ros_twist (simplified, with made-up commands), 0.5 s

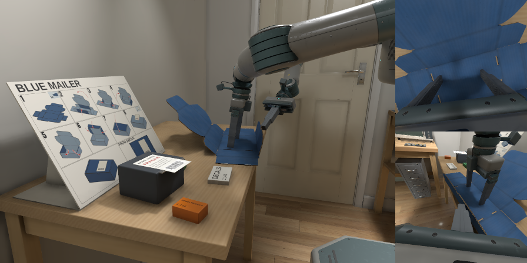R 507 -62 817, 35 76 -54, 91 -42 -1, 0. L 616 33 776, 12 0 -99, 1 -100 0, 118. Base. Camera 441 1036 1055, 30 -92 -24, -95 -31 0

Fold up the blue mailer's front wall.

right_twist: {linear: {x: 0.068, y: -0.008, z: -0.020}, angular: {x: 0.00, y: -0.01, z: 0.01}}
right_gripper: {position: 0.000}
left_twist: {linear: {x: 0.000, y: 0.000, z: 0.000}, angular: {x: 0.00, y: 0.00, z: 0.00}}
left_gripper: {position: 0.118}
cmd_vel: {linear: {x: 0.000, y: 0.000}, angular: {z: 0.000}}
